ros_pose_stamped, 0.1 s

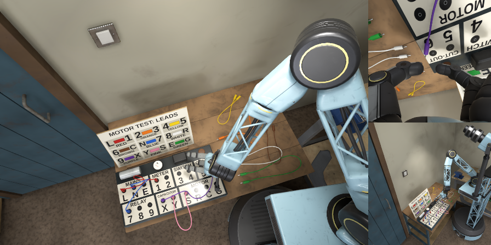R 363 373 120, 29 0 -96, 26 96 8, 23, tips 0 -24 158, 30 125 157, 0 22 160, -30 124 157. Camera 108 483 1172, 42 0 -91, -14 -99 -6
pose: {position: {x: 0.3632, y: 0.3726, z: 0.1203}, orientation: {x: 0.135, y: 0.980, z: 0.020, w: 0.143}}
gripper: {position: 0.0225}
thumb: {thumb_x: 0.0000, thumb_y: -0.0239, thumb_z: 0.1576}
index: {index_x: 0.0303, index_y: 0.1245, index_z: 0.1567}
middle: {middle_x: 0.0000, middle_y: 0.0219, middle_z: 0.1603}
ring: {ring_x: -0.0303, ring_y: 0.1243, ring_z: 0.1570}

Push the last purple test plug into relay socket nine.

pose: {position: {x: 0.3589, y: 0.3737, z: 0.1141}, orientation: {x: 0.131, y: 0.981, z: 0.021, w: 0.143}}
gripper: {position: 0.0227}
thumb: {thumb_x: 0.0000, thumb_y: -0.0244, thumb_z: 0.1581}
index: {index_x: 0.0303, index_y: 0.1249, index_z: 0.1564}
middle: {middle_x: 0.0000, middle_y: 0.0221, middle_z: 0.1606}
ring: {ring_x: -0.0303, ring_y: 0.1248, ring_z: 0.1564}
